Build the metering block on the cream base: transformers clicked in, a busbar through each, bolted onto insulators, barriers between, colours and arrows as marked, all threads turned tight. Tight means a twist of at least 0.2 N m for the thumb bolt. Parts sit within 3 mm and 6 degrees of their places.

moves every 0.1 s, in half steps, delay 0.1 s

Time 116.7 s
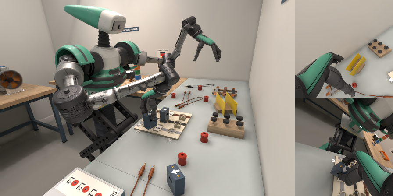C521 R504576407500600500432500573024t515528624i523567625m506567625r490543556l478542551e448540366 L583530476500600501412500547096t515512623i521394624m504394625r487393622l472396602e538540543

R536508535500456500500e563460535
R518524519500476500500e534474519
R505528507e510486507
R500514500501498499500
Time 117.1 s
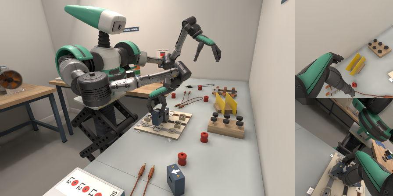C521 R512578415499600499412499547024t515528624i523567625m506567625r490543556l478542551e462533373 L583530476500600501412500547096t515512623i521394624m504394625r487393622l472396602e538540543

hold
hold
hold
R500510503499500501500
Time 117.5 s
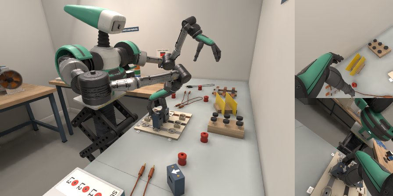C521 R512580415500600500411500547024t515528624i523567625m506567625r490543556l478542551e462532373 L583530475500600501412500547096t515512623i521394624m504394625r487393622l472396602e538540543

R500520503497500503500e507496504
R500522503e506492503
R500514500e503490500
R500506500
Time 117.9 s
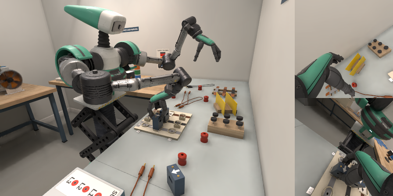C521 R512584415498600499411499546024t515528624i523567625m506567625r490543556l478542551e463531373 L583530476500600501412500547096t515512623i521394624m504394625r487393622l472396602e538540543

hold
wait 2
R499504501t501517495i499490497m500492497
Rt500499500i500499500m500499500
Ri500501500m500501500
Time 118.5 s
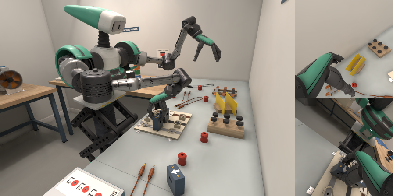C521 R512584415498600499411499547024t515528624i524567625m506567624r490543556l478542551e463531373 L583530476500600501412500547096t515512623i521394624m504394625r487393622l472396602e538540543

R500504500t500499500i500502500m500502500
Rt500499500i500503500m500502500
Rt500498500i500503500m500503500
Rt500492500i500506500m500507500r500498504l500499503
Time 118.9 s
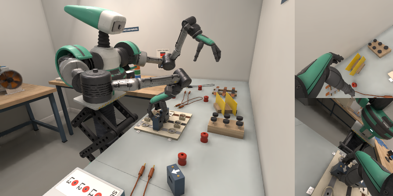C521 R512585415498600499412499547029t515525624i524569625m506569625r490543556l478542551e463531373 L583530476500600501412500547096t515512623i521394624m504394625r487393622l472396602e538540543

Rt500494500i500504500m500506500
Rm500502500r500498507l501498506
Rl500499503
R500488500l500500503e500488500
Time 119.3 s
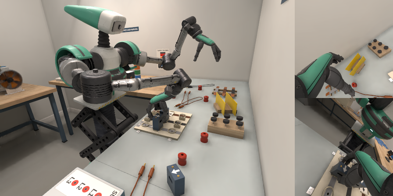C521 R512585415498600499412499547041t515519624i524574625m506575625r490541560l478540554e463531373 L583530476500600501412500547096t515512623i521394624m504394625r487393622l472396602e538540543

R500468500m500500501r500500502l500500502e501468499
R505454497497500495500r500500502e500458497
R516458491494500486500r500500502e497466495
R523472489493500481500r500500502l501500501e494476495
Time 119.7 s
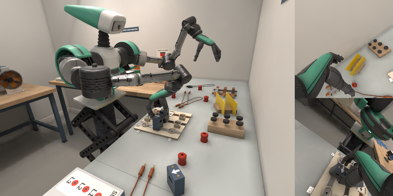C521 R512580415500600498411500546041t515519624i524574625m506575625r490541564l478540558e463526373 L583530476500600501412500547096t515512623i521394624m504394625r487393622l472396602e538540543

R523490489493500481500
R518504492495500485500
R508520497l500499501
R500530500
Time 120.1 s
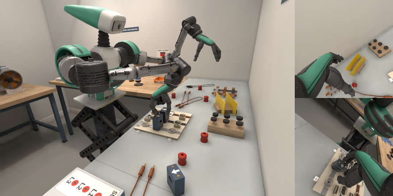C521 R517577413512599493412514546041t515519624i524574625m506575626r490541566l479540559e462523372 L583530476500600501412500547096t515512623i521394624m504394625r487393622l472396602e538540543

R500534500
R501538499
Ri500504502m500505501
R507534495i500505502m500506502
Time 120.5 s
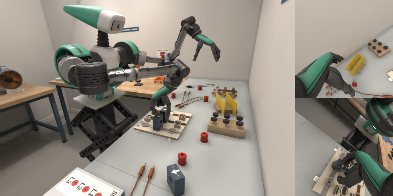C521 R517578413512599494412513546036t515519624i524570623m506570624r490541566l479539559e462524372 L582529476500600500412500547096t515512623i521394624m504394625r487393622l472396602e538540543

Ri500507503m500507502
R505522497i500507503m500508503
R505500497i500508503m500508503
R505482497i500508503m501508503
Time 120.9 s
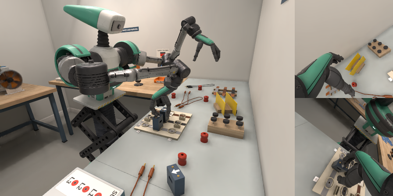C521 R517578413511599494412513546037t515519624i524571624m506571624r490541566l479539559e462524373 L582530476500600500412500547096t515512623i521394624m504394625r487393622l472396602e538540543

R503466500i500507502m501507502
R499462501i501500500m500501500e499478499
R496476502i500496499m500496499
hold
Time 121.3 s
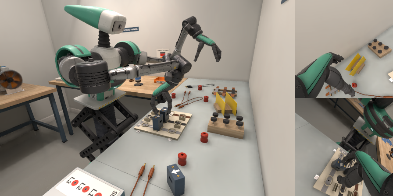C521 R518573412512599494412514546045t515519624i524579627m507579627r490541566l479539559e462522372 L583530476500600501412500547096t515512623i521394624m504394625r487393622l472396602e538540543

Ri500497499
hold
R501500493500506500500t500499500i500501499m500501499
R502500480500518500500
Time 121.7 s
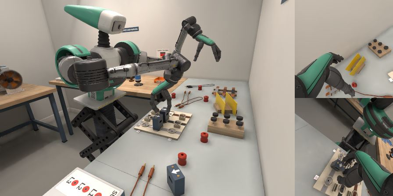C521 R517572412513599493412514546041t515519624i524574626m507575626r490541566l479539559e462521372 L583530475500600501412500547096t515512623i521394624m504394625r487393622l472396602e538540543

R503502460501536501500i500501500
R505506443503550503500
R503506430503560503500
R504506426503566503500e457502473
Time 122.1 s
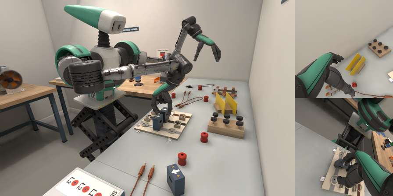C521 R518573405510599492425513565043t515518624i524576625m507576625r490541566l479539559e458522369 L583530476500600501412500547096t515512623i521394624m504394625r487393622l472396602e538540543

R504504423501568501500e456500474
R506504425503568500500e455502476
R504506426503568500500e455504478
R503508425504566501500e455504481
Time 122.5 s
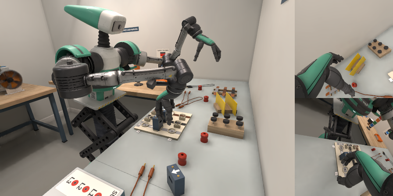C521 R519574390504599491463510592043t515518624i524575625m507576625r490541566l479539559e449523364 L583530476500600501412500547096t515512623i521394624m504394625r487393622l472396602e538540543

R504506423503566500500
R504506423504568498500
R506504425503568497500
R504504423503566497500
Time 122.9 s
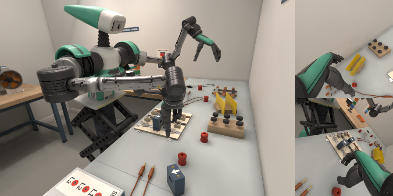C521 R520575374499600493510507599043t515518624i524575625m507576625r490541566l479539559e440524360 L583530476500600501412500547096t515512623i521394624m504394625r487393622l472396602e538540543

R504506423503566497500
R504506423503568497500e461498489
R504506423503568497500e459494492
R503504425503566497500
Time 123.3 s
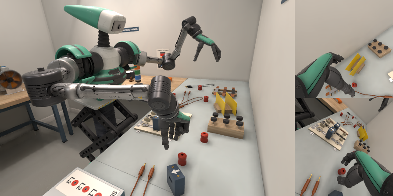C521 R520576358498600497555504584043t515518624i524575625m507576625r490541566l479539559e431525358 L583530476500600501412500547096t515512623i521394624m504394625r487393622l472396602e538540543

R503504428501564496500
R503506430501562496500
R504504442500552497500
R502504456500540497500
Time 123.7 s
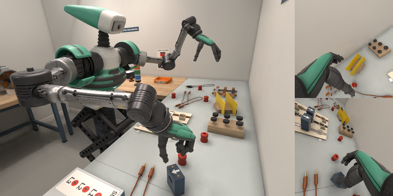C521 R521577343499600500586501550043t515518624i524575625m507576625r490541566l479539559e425525357 L583530476500600501412500547096t515512623i521394624m504394625r487393622l472396602e538540543

R500502473499524499500
R499500489499510499500
R501498499
R501498501500500500500
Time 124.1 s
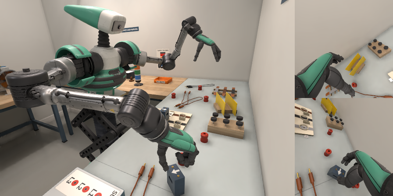C521 R521578337500600500595500532043t515518624i524575625m507576625r490541566l479539559e423525357 L583530476500600501412500547096t515512623i521394624m504394625r487393622l472396602e538540543

hold
R500500500
R499510499
R497526500
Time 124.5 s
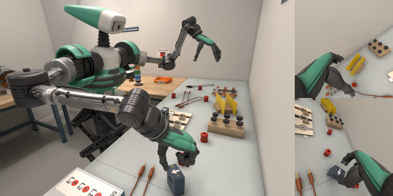C521 R522578337500600500595500532043t515518624i524575625m507576625r490541566l479539559e423525357 L583530476500600501412500547096t515512623i521394624m504394625r487393622l472396602e538540543

R497538500500502500500
R499538499
R499530499
hold
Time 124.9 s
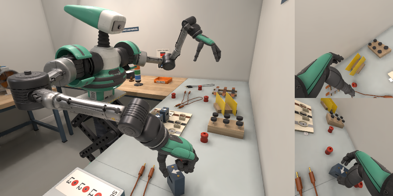C521 R521584336500600500595500531043t515518624i524575625m507576625r490541566l479539559e423527357 L583530476500600501412500547096t515512623i521394624m504394625r487393622l472396602e538540543

hold
hold
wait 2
Rt500505500i500495500m500495500
Rt500511500i500489500m500489500
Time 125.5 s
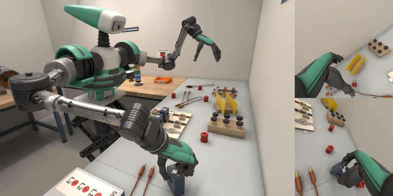C521 R521586336500600500595500531043t515518624i524575625m507576625r490541566l479539559e423528357 L583530476500600501412500547096t515512623i521394624m504394625r487393622l472396602e538540543

Rt500512500i500488500m500489500
Rt500511500i500488500m500488500
Rt500504499i499497499m499499499
Rt502518495i498492497m499493497r500500498l500501498
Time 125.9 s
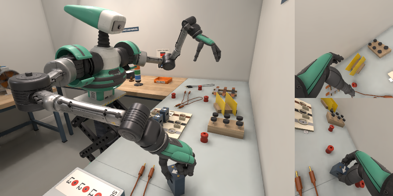C521 R521586336500600500595500531026t515525625i524566626m507567626r490541566l479539559e423528357 L583530476500600501412500547096t515512623i521394624m504394625r487393622l472396602e538540543

Rt504531488i497487495m499488494r500500497l501500497
Rt504534486i498484494m499485493l501501497
R500488503t504535486i498481494m499483493r500500497l501501497e501488499
R500466506500498500500t504534486i498480493r500500497
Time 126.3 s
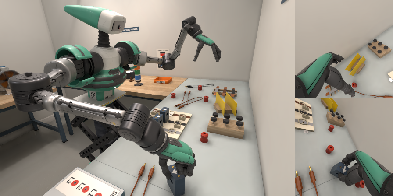C521 R521586336500600500595500531024t515527624i523566625m506567625r490540564l479539557e423528357 L583530475500600501412500547096t515512623i521394624m504394625r487393622l472396602e538540543

R502448513500494500500l500500498
R501444525500484500500r500500497l500500498
R504452552500470500500
R506464583500452500500r500501497l500501498
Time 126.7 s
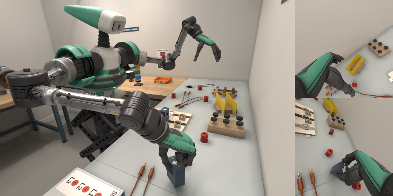C521 R521578339500600500593500536024t515527624i525566625m506566625r490540561l479540554e423524357 L583530475500600501412500547096t515512623i521394624m504394625r487393622l472396602e538540543

R507474606501440501500
R509478616501432501500e539496505
R509480616503432500500r499501498l500501498e544494507
R508480617503432500500e553494510
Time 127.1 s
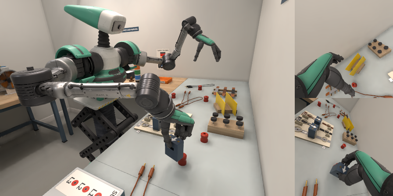C521 R523573358500600500572500569024t515527624i525566625m506566625r490541558l479541552e427524357 L583530475500600501412500547096t515512623i521394624m504394625r487393622l472396602e538540543

R508480617501432501500e557496514
R508480617501430501500e566496519
R509480616500430500500e571496523
R509478618501432501500e575494530
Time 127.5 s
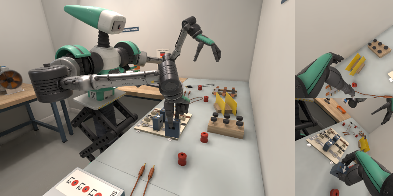C521 R525569382500600500531500595024t515527624i525566625m506566625r490542556l478542551e439523360 L583530475500600501412500547096t515512623i521394624m504394625r487393622l472396602e538540543

R508480617501432501500e580496537
R508480617501432501500e580494545
R509482616500432500500e581492554
R509480616500432500500e583490563
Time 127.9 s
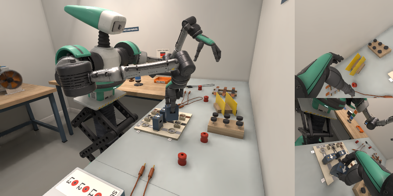C521 R527565406500600500483500599024t515527624i525566625m506566625r490542556l478542551e455522367 L583530475500600501412500547096t515512623i521394624m504394625r487393622l472396602e538540543

R508480617501434501500e585490573
R508480617501434501500e581490583
R507486611500436500500e573492590
R507498600500440500500e562496590
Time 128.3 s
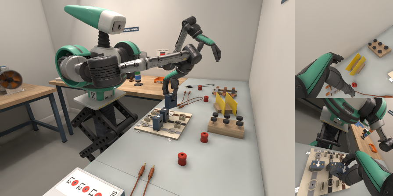C521 R529562430499600500439499579024t515527624i525566625m506566625r490542556l478542551e472520382 L583530476500600501412500547096t515512623i521394624m504394625r487393622l472396602e538540543

R504516582500452500500e548504578
R503534562500464500500e533514559
R502550540501476499500e521522540
R501564523501486499500e513528525
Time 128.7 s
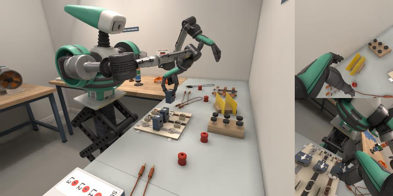C521 R530565448500600500415500553024t515527624i525566625m506566625r490542556l478542551e483520398 L583530476500600501412500547096t515512623i521394624m504394625r487393622l472396602e538540543

R501564511500492500500e505528515
R499560507e503528508
R499540501e500518503
R500518500
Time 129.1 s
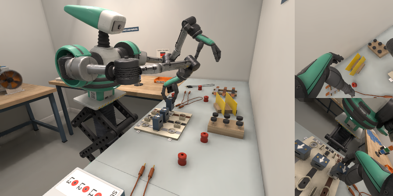C521 R530578451499600500411499547024t515527624i525566625m506566625r490542556l478542551e484526402 L583530476500600501412500547096t515512623i521394624m504394625r487393622l472396602e538540543

hold
hold
hold
hold
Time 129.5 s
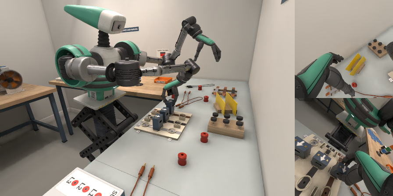C521 R531580451499600500412499547024t515527624i525566625m506566625r490542556l478542551e484527402 L583530476500600501412500547096t515512623i521394624m504394625r487393622l472396602e538540543

hold
R499496499
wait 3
R499506501501502499500
R497516500501504499500
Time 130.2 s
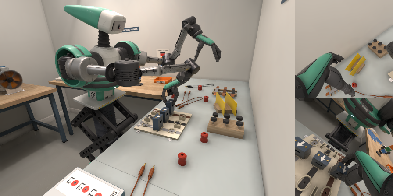C521 R530580451499600500412499547024t515527624i525566625m506566625r490542556l478542551e484527402 L583530476500600501412500547096t515512623i521394624m504394625r487393622l472396602e538540543

R497520500501504499500
R499516499
hold
hold
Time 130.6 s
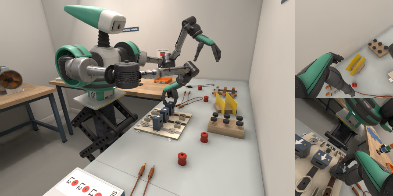C521 R530584451500600501413500549024t515527624i525566625m506566625r490542556l478542551e484529401 L583530475500600501412500547096t515512623i521394624m504394625r487393622l472396602e538540543

hold
R499504501t503526491i497485495m500487495r500501500
Rt501509498i499495499m500495499
Rt500499500i500501500m500501500r500499500
Rt500499500r500499500
Rt500499500i500502500m500502500
R500502500t500499500i500503500m500503500
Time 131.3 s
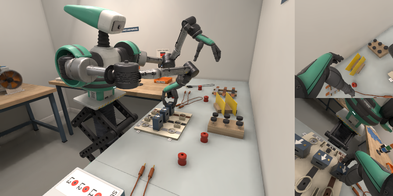C521 R530584451501600501413500549028t515524625i524567626m506567625r490542556l478542551e484529401 L583530476500600501412500547096t515512623i521394624m504394625r487393622l472396602e538540543

Rt500495500i500506500m500506500r500500501l500499501
Rt500493500i500507500m500507500r500498503l501497503
Rt500495500i499505500m500504500r500499506l500499504
Rt500498500i499502500r500499504l500499503
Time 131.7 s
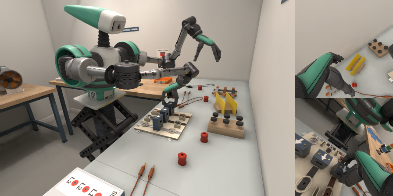C521 R530584451500600501413500549037t515520625i525572626m506573625r490541557l478541552e484529401 L583530476500600501412500547096t515512623i521394624m504394625r487393622l472396602e538540543

R500496500t500501500r500500503l500499506
R500478500r500500502
R501460499499500499500r500500502l501500504
R512456492494500492500r500500502
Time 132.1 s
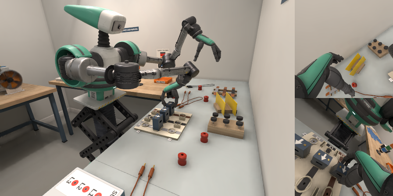C521 R530583451500600501413500549041t515519625i524575626m506575625r490540562l478539558e484529401 L583530476500600501412500547096t515512623i521394624m504394625r487393622l472396602e538540543

R523464489491500484500r500500502
R525482487489500482500r500500502
R521500489491500486500r500500502e500482500
R512516492495500493500
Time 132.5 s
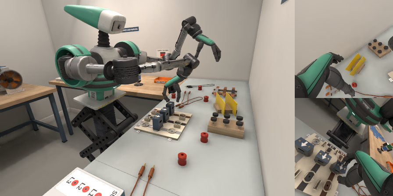C521 R534576449509599496413510548040t515519625i524575626m506575625r490540565l479539559e484524400 L583530476500600501412500547096t515512623i521394624m504394625r487393622l472396602e538540543

R505524497
R500530500
R501538499
R504538498
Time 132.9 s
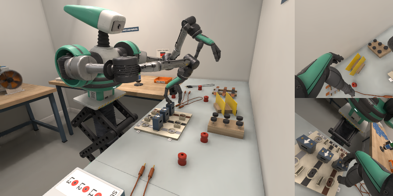C521 R535578448512599494413513548038t515519625i523572625m506572624r490540566l479539559e484524401 L583529476500600501412500547096t515512623i521394624m504394625r487393622l472396602e538540543

Ri501506502m500505502
Rm500506503
R508530497i501507503m500507503
R508512497i501508503m500508503
